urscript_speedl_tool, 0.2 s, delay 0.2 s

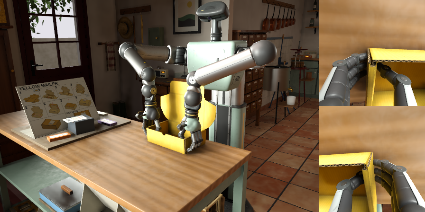R -43 485 1285, 6 100 -5, -71 8 70, 4, tips 0 -11 143, 23 10 146, 0 11 145, -23 11 146. L 122 483 1118, -8 100 6, -71 -10 69, 19, tips 0 19 144, 23 -18 145, 0 -18 145, -23 -17 145. Base. Camera 510, -1 25 97, 100 3 0

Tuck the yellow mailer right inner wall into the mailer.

speedl(in_tool([0.000, 0.000, 0.000, 0.00, 0.00, 0.00]), a=5) # right
rq_move(255) # right
set_thumb([0.000, 0.000, 0.000]) # right
set_index([0.000, 0.000, 0.000]) # right
set_middle([0.000, 0.000, 0.000]) # right
set_ring([0.000, 0.000, 0.000]) # right
speedl(in_tool([0.000, 0.000, 0.000, 0.00, 0.00, 0.00]), a=5) # left
rq_move(255) # left
set_thumb([0.000, 0.000, 0.000]) # left
set_index([0.000, 0.006, -0.002]) # left
set_middle([0.000, 0.006, -0.002]) # left
set_ring([0.000, 0.007, -0.001]) # left
set_base([0.000, 0.000, 0.00])
